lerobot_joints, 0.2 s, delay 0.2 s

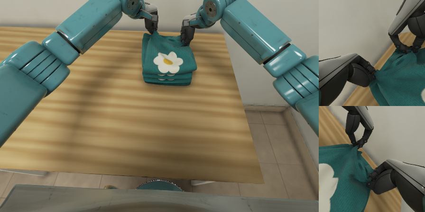R joints 79 15 -58 65 46 -67 27, 692 -77 887, 0 7 -100, 96 27 2, 0, tips 16 42 122, 21 56 125, 6 55 124. L joints 81 11 -56 59 41 -60 25, 727 60 909, 13 -8 -99, -95 29 -15, 0, tips 13 -49 120, 23 -55 125, 6 -53 124. Torso joints 230. Base. Camera 168 3 1267, 51 2 -86, 5 -100 0
{"right_j1.pos": 79.2, "right_j2.pos": 14.9, "right_j3.pos": -57.6, "right_j4.pos": 65.3, "right_j5.pos": 46.0, "right_j6.pos": -66.9, "right_j7.pos": 27.2, "right_grip.pos": 0, "right_thumb_x.pos": 16.2, "right_thumb_y.pos": 42.3, "right_thumb_z.pos": 122.2, "right_index_x.pos": 20.8, "right_index_y.pos": 56.3, "right_index_z.pos": 125.3, "right_middle_x.pos": 6.0, "right_middle_y.pos": 54.7, "right_middle_z.pos": 124.4, "left_j1.pos": 80.9, "left_j2.pos": 10.6, "left_j3.pos": -56.5, "left_j4.pos": 59.2, "left_j5.pos": 40.9, "left_j6.pos": -60.0, "left_j7.pos": 24.9, "left_grip.pos": 0, "left_thumb_x.pos": 13.2, "left_thumb_y.pos": -48.8, "left_thumb_z.pos": 120.3, "left_index_x.pos": 22.8, "left_index_y.pos": -55.2, "left_index_z.pos": 125.4, "left_middle_x.pos": 6.1, "left_middle_y.pos": -53.0, "left_middle_z.pos": 123.9, "t1.pos": 230.2, "forward.pos": 0.0, "left.pos": 0.0, "turn_left.pos": 0.0}

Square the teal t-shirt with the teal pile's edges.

{"right_j1.pos": 81.2, "right_j2.pos": 11.7, "right_j3.pos": -57.2, "right_j4.pos": 57.7, "right_j5.pos": 48.3, "right_j6.pos": -66.7, "right_j7.pos": 23.6, "right_grip.pos": 0, "right_thumb_x.pos": 14.8, "right_thumb_y.pos": 34.3, "right_thumb_z.pos": 124.3, "right_index_x.pos": 21.2, "right_index_y.pos": 60.4, "right_index_z.pos": 125.3, "right_middle_x.pos": 4.1, "right_middle_y.pos": 60.6, "right_middle_z.pos": 125.5, "left_j1.pos": 80.9, "left_j2.pos": 10.6, "left_j3.pos": -56.5, "left_j4.pos": 59.2, "left_j5.pos": 40.9, "left_j6.pos": -60.0, "left_j7.pos": 24.9, "left_grip.pos": 0, "left_thumb_x.pos": 20.3, "left_thumb_y.pos": -75.9, "left_thumb_z.pos": 104.0, "left_index_x.pos": 18.6, "left_index_y.pos": -28.5, "left_index_z.pos": 111.3, "left_middle_x.pos": 5.0, "left_middle_y.pos": -43.2, "left_middle_z.pos": 118.0, "t1.pos": 230.0, "forward.pos": -0.2, "left.pos": 0.0, "turn_left.pos": 0.0}
